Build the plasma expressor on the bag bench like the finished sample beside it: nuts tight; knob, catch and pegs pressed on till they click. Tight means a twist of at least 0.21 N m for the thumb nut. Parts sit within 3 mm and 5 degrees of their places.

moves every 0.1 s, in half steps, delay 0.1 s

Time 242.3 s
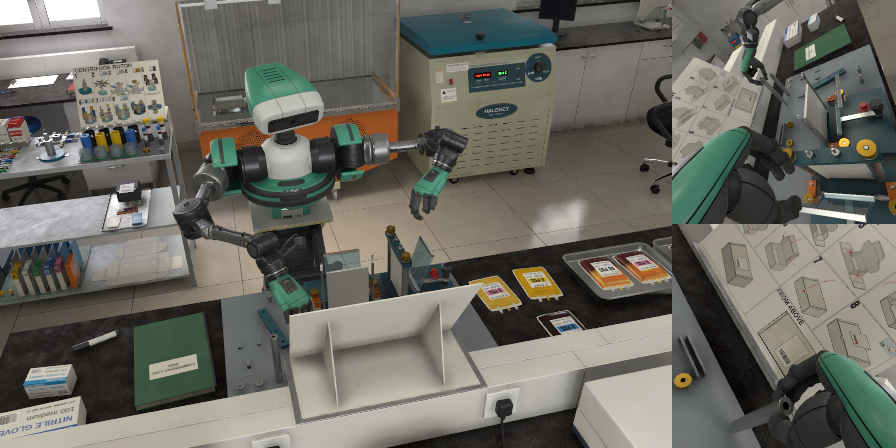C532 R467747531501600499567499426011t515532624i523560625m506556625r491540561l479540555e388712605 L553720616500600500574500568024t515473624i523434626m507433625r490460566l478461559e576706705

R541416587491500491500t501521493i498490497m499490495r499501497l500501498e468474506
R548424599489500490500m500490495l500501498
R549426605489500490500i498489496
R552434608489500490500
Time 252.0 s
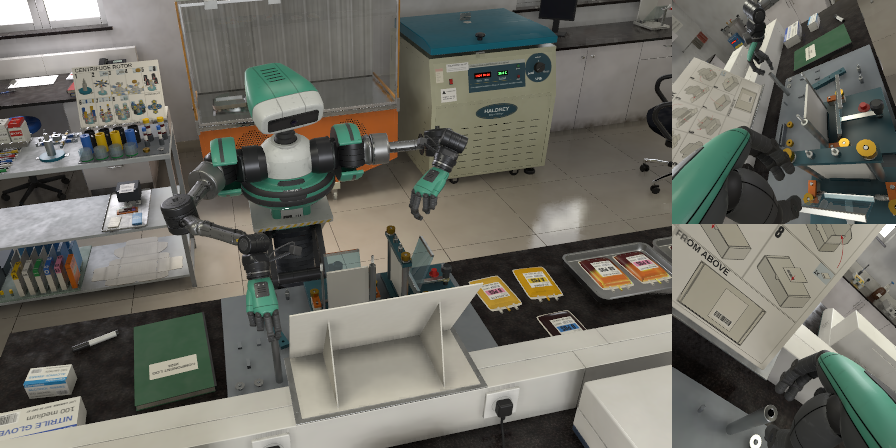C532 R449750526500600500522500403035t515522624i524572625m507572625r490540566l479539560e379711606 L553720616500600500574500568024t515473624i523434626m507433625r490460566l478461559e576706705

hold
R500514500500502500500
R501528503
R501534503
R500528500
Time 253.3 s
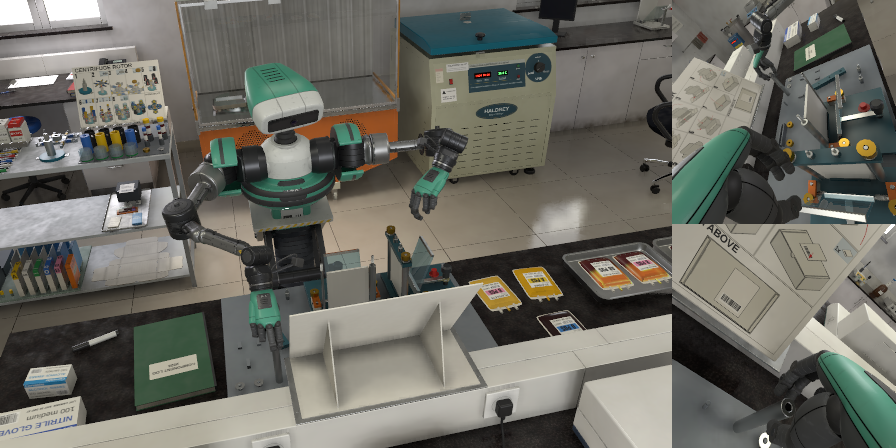C532 R450759527500600500522500402024t515528624i524568625m506565625r490540566l479539560e379715606 L553720616500600500574500568024t515473624i523434626m507433625r490460566l478461559e576706705

Rt500504500i500497500m500495500
Rt500504500i500497500m500495500
Rt500499500i500497501m500500499
Ri500497501
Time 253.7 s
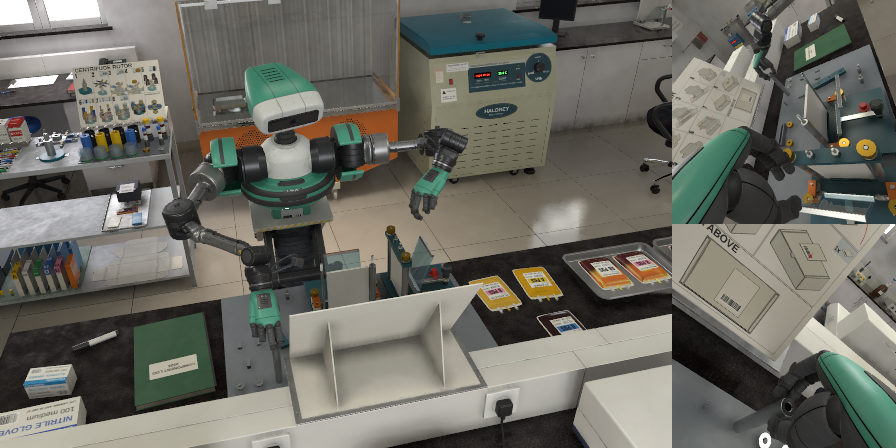C532 R450759527500600500521500402017t515531625i524565625m507561626r490540566l479539560e379715606 L553720616500600500574500568024t515473624i523434626m507433625r490460566l478461559e576706705

Ri500496500m500501499
Ri500494499
Ri500494500
Ri500495500
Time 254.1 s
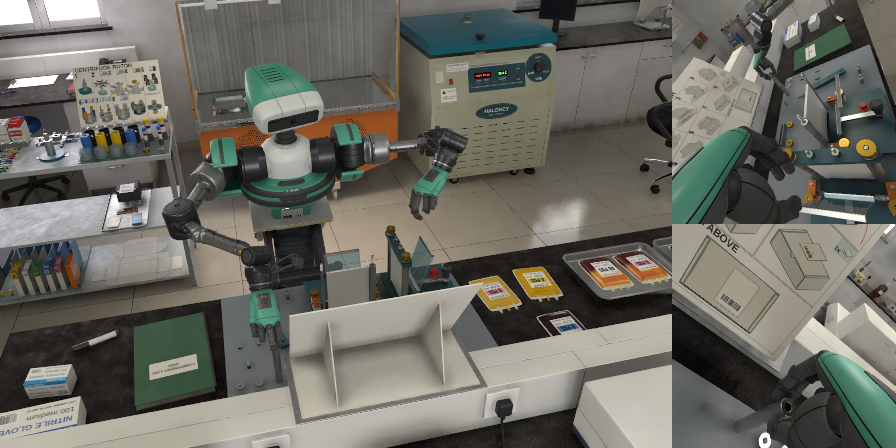C532 R450759526500600500521500402016t515530625i524560625m507562625r490540566l479539560e379715606 L553720616500600500574500568024t515473624i523434626m507433625r490460566l478461559e576706705

Rt500505499i500499500m500499500r500500499
Rt501511497i499498498m499496499r500500497l500500498
Rt501512497i499498498l501500497
R500496500i499496498m500495498r500500497
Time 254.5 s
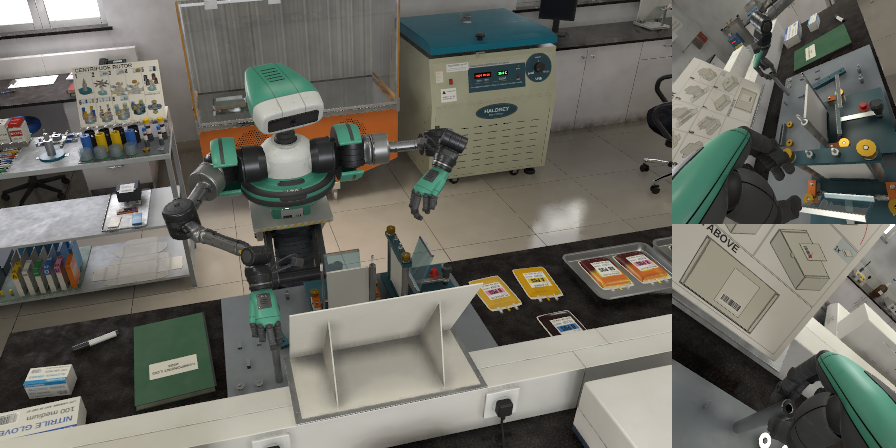C532 R450759527500600500521500402013t515532624i524558626m506561625r490540565l479539559e379715606 L553720616500600500574500568024t515473624i523434626m507433625r490460566l478461559e576706705

R499482502t501511497i499494498m500494498r500500497l501501497
R499464502t501513496i499493498m500493497r500500497
R500442500t501514496r500500497l500500498
R503426504t501515495i499492497m500492496r500500497l500500498e503464499
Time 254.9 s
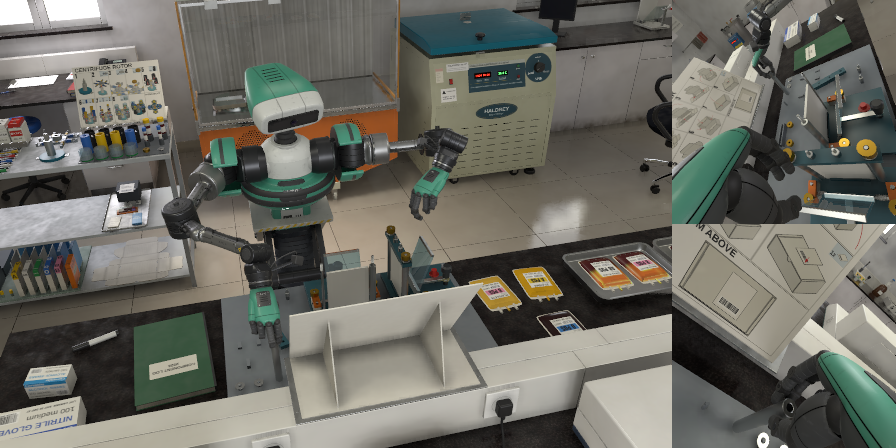C532 R450756527500600500521500402011t515533624i524557625m506561625r490540561l479540555e379714606 L553720616500600500574500568024t515473624i523434626m507433625r490460566l478461559e576706705

R507414522498498499500t501517494i498491497m499491496l500500498
R512408542494496499500t501519493i498490496m499489495r500501497l500501498
R519412571489494499500t501521492l500501498
R525414590486492497500
